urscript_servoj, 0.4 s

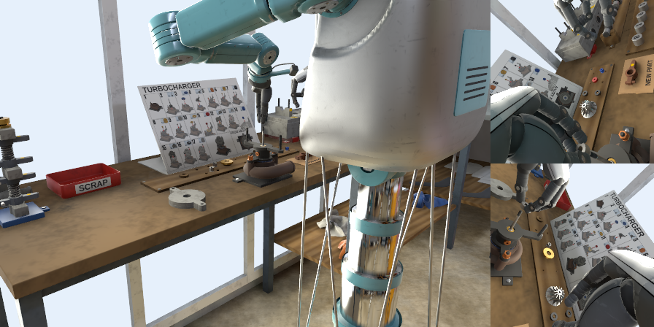R joints 19 46 -20 123 57 -76 -5, 404 -216 202, 0 0 -100, 71 70 0, 11, tips 15 29 124, 15 65 125, 6 44 75. L joints 72 27 -94 117 37 -65 58, 388 -5 185, 0 1 -100, -76 65 1, 7, tips 15 -35 125, 24 -58 126, 7 -56 126. Torso joints 455. Base. Camera -413 838 406, 69 -66 -30, -69 -72 0
servoj([0.3262, 0.7947, -0.3434, 2.1395, 0.9894, -1.3278, -0.0858]) # right
rq_move(227) # right
set_thumb([0.015, 0.029, 0.124]) # right
set_index([0.015, 0.065, 0.125]) # right
set_middle([0.006, 0.044, 0.075]) # right
servoj([1.2588, 0.4686, -1.6365, 2.0404, 0.6539, -1.1365, 1.0122]) # left
rq_move(235) # left
set_thumb([0.015, -0.035, 0.125]) # left
set_index([0.024, -0.058, 0.126]) # left
set_middle([0.007, -0.056, 0.126]) # left
set_torso([0.455])
set_base([0.000, 0.000, 0.0000])

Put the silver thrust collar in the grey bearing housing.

rq_move(226) # right
set_middle([0.006, 0.044, 0.074]) # right
servoj([1.2449, 0.4667, -1.6425, 2.0307, 0.6396, -1.1253, 1.0109]) # left
rq_move(255) # left
set_thumb([0.016, -0.042, 0.123]) # left
set_index([0.023, -0.054, 0.124]) # left
set_middle([0.006, -0.053, 0.124]) # left
set_base([0.000, 0.000, -0.0001])
